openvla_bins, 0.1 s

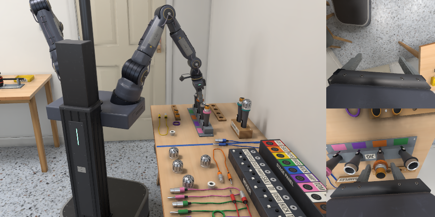R 221 -60 1721, 19 90 39, -9 -38 92, 58. L -681 -314 1919, 0 92 38, -96 -10 24, 110. Base. Camera 734, 0 -92 -38

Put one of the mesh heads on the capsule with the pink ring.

128 125 127 128 128 129 134 128 128 128 128 128 128 255 128 128 128
